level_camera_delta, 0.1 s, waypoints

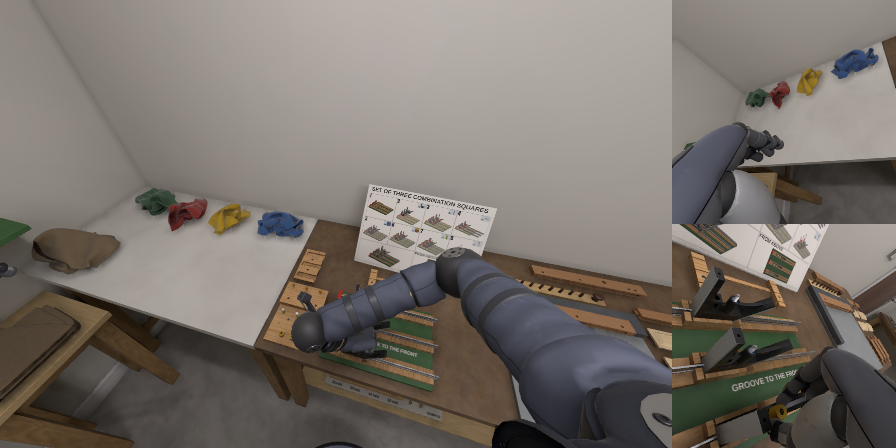R 59 666 255, 12 99 -7, 89 -8 44, 5, tips 14 33 124, 15 62 126, 7 45 63, -10 43 56, -22 42 51. L -436 267 141, 0 100 0, 24 0 -97, 96, tips 15 12 123, 21 -106 124, 4 -106 125, -13 -107 122, -28 -104 102. Base. Camera 745, 0 68 74, 100 0 0

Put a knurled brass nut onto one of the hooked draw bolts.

R500500499500499500505t500497500i499503500m500500500r500499500l501499500 L500500500 B500500500
